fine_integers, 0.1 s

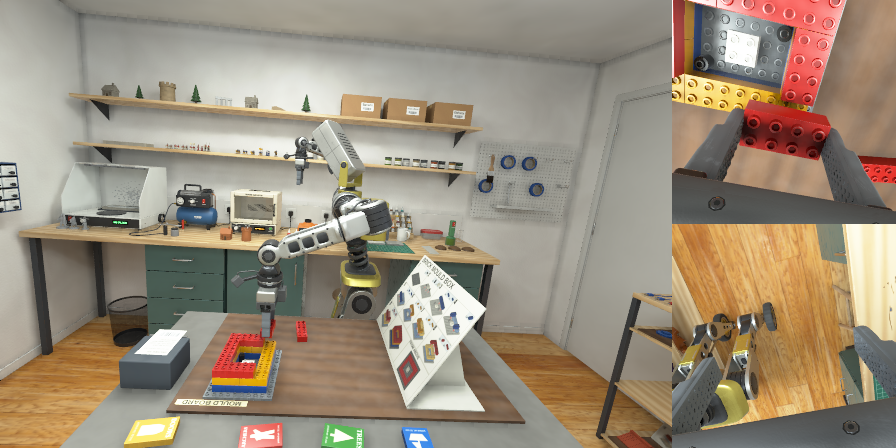R 296 -358 1283, 0 0 -100, 0 -100 0, 110. L 267 543 937, 0 -1 -100, 3 -100 1, 62. Base. Camera 118 1319 1379, -2 -98 -18, -100 1 7
29645,-35797,128285,31411,6,8,11000,26662,54273,93691,31357,488,-22,6237,0,0,0

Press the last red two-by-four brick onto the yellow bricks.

29696,-35801,128275,31406,6,4,11000,26187,54810,92444,31434,588,-32,5238,3,3,0
